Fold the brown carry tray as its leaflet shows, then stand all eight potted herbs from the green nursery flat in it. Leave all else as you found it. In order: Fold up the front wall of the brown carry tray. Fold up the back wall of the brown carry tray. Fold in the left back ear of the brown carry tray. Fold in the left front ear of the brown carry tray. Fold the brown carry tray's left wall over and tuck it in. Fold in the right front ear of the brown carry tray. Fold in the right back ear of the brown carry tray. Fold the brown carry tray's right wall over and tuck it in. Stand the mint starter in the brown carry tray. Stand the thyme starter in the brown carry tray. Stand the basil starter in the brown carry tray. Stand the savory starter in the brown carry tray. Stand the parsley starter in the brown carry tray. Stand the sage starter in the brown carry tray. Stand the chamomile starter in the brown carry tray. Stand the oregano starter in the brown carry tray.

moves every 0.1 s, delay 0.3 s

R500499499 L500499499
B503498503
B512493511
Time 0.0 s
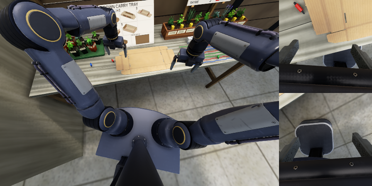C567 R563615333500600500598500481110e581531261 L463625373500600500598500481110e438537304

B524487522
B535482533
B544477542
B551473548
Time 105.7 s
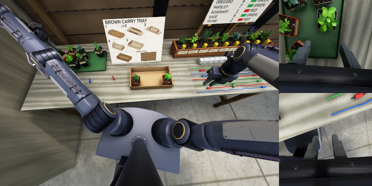C567 R601623312500600499598500481026e584531244 L357622375521598500504499400061e399583322

L506505500501499500511
L512511500
L517513499
L516514499e521480505
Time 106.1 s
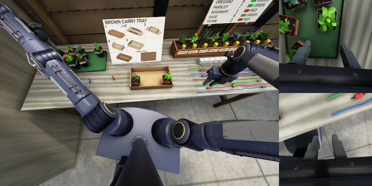C567 R601623312500600499598500481026e584531244 L357623375521598501505500400061e402580322

L517518499
L520526499500499501500
L518529499
L513528499
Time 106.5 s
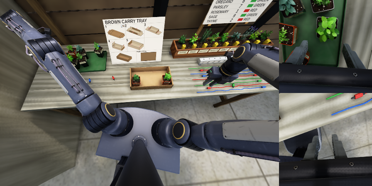C567 R601623312500600499598500481026e584531244 L364630375521598502505500400072e411569324

L507522500
L505516500
L503509499
L502504499
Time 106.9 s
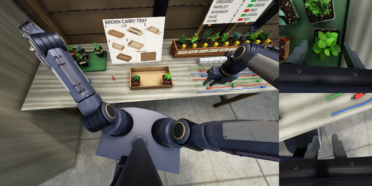C567 R601623312500600499598500481026e584531244 L370642376521598502506500400072e415566325

hold
L500499499
L500499499500500500460
L500499499500500500460
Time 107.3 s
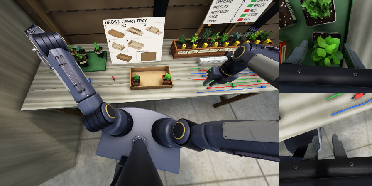C567 R601623312500600500598500481026e584531244 L370645376520598502506500400072e416566325

L500499499500500500460
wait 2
L501498499500500500460
L501498499500500500490
L501498499500500500490
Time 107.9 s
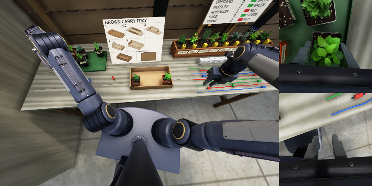C567 R601623312500600500598500481026e584531244 L370645376521598501506500400055e415567325

L500499499500500500490
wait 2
L501494499
L501488499
L500474499
L500458499
L501447499
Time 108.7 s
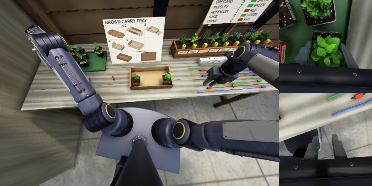C567 R601623312500600499598500481026e584531244 L370644375521598501506500400054e415567325

L503447498500499500500
L512452497500496500500e510484492
L527462494500492499500e522472488
L541476492500488499500e531463481
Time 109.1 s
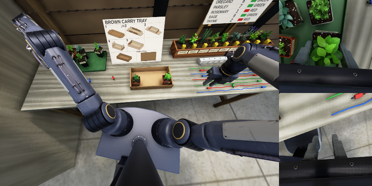C567 R601623312500600500598500481026e584531244 L370626376520598501506500400054e416561321

L548488489500486500500e534460474
L551497488500485500500e531464471
L552499488500485500500
L551499489499485500500
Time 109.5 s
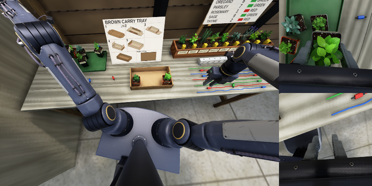C567 R601623312500600499598500481026e584531244 L380613374521598504517500401054e424551316

L552499489499485500500
L551499489500485500500
L551499489500484499500
L550498488500484499500
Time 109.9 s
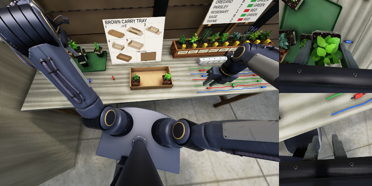C567 R601623312500600499598500481026e583531244 L402613369519598508539500408054e435537302

L552499489500484499500
L552499488500485500500e499494474
L550499489500485500500
L551499489500484499500
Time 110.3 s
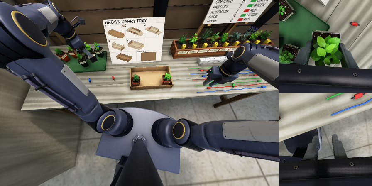C567 R601623312500600499598500481026e583531244 L423613365517598512559500419054e438530287

L551499489500484499500
L551499489500485500500
L552499488500485500500
L551499488500484499500
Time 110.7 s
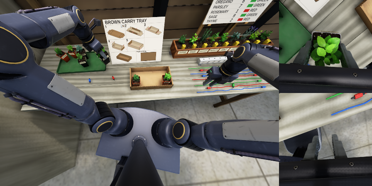C567 R601623312500600499598500481026e583531244 L445613360513598516576500434054e436528277

L550499488500484499500
L549499488500484499500e527496500
L550499487500484499500
L550499483500484500500
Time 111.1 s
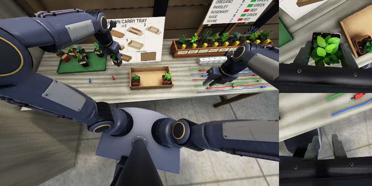C567 R601623312500600499598500481026e583531244 L467613356509598519588501453054e438528275

L547500480500485500500
L546501475500484499500
L544501472500484499500
L539508472500486499500
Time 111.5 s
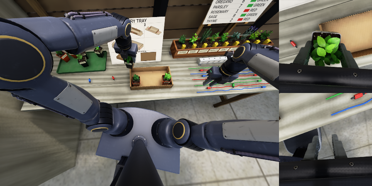C567 R601623312500600500598500481026e583531244 L488613350505598520597501475054e450526275

L532520476500488500500
L522528483499491500500e534505494
L510528491
L502520496500499499500
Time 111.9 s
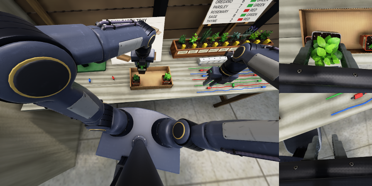C567 R601623312500600500598500481026e583531244 L507615339500598521600500497054e462526270

hold
hold
L499499500
hold
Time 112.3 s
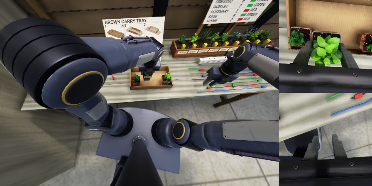C567 R601623312500600499598500481026e583531244 L513626335499598521600500505054e473528269

L499503499
L499517499
L499532499
L499538499
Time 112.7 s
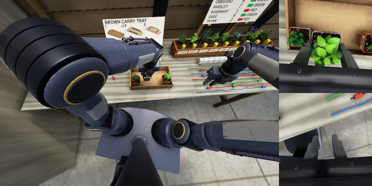C567 R601623312500600500598500481026e583531244 L513627335499598521600500505054e474528269

L499534499
L499523499
L498513499
L499504499
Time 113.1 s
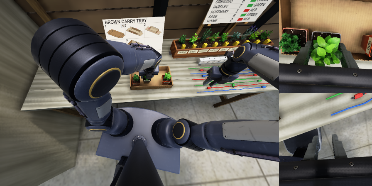C567 R601623312500600500598500481026e583531244 L513640335499598521600500505054e482531274

hold
hold
L499500500500500500510
L499500500500500500507
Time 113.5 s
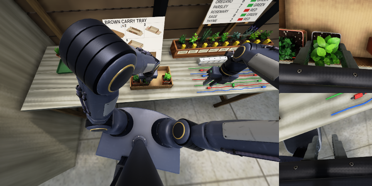C567 R601623312500600500598500481026e583531244 L513645335499598521600500505054e485532276

hold
hold
hold
hold
L499498499
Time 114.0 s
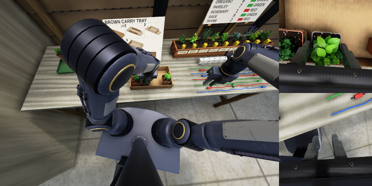C567 R601623312500600500598500481026e583531244 L513645335499598521600500505061e485532276

L499493499
L499484499
L499471499
L497461500
L490457501500499500500
L480461504501498500500
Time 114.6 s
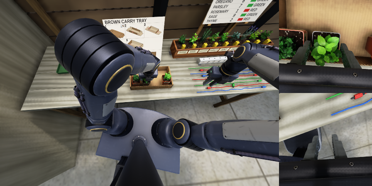C567 R601623312500600500598500481026e583531244 L513642335499598521600500505061e483531275

L466476508501498500500
L455491510501497501500
L449498512502497501500e472497499
L449500511502497501500
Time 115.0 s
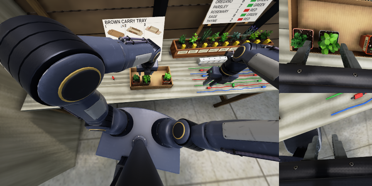C567 R601623312500600499598500481026e583531244 L509625336499598521600500506061e470527270

L449500511502496501500
L449500512502496501500
L450500512502497500500
L449500511502497500500
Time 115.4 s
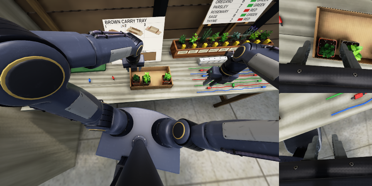C567 R601623312500600500598500481026e583531244 L487623341497597523599500511061e454526270

L448500512502496501500
L449500512502496501500
L451500512502496501500
L449500512502497501500
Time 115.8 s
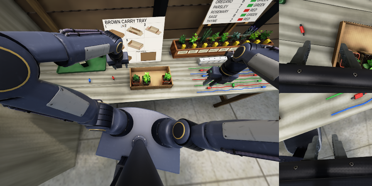C567 R601623312500600500598500481026e583531244 L465623347496597526599500516061e439527270

L449500512502497501500
L449500511502496501500
L451499511502496501500e508497503
L450499512502496501500e523493510
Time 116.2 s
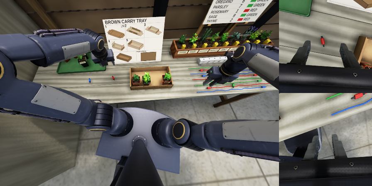C567 R601623312500600500598500481026e583531244 L447624352494596527598500520061e429529270

L450499512502497501500
L449500513502497501500
L450500512502497501500
L450500512502496501500
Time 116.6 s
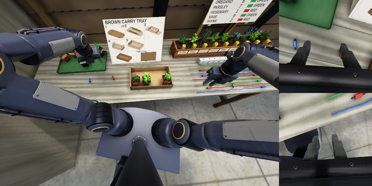C567 R601623312500600500598500481026e583531244 L426624357492595529597500525061e430529272

L449500511502496501500
L454500510502497500500
L472500505
hold
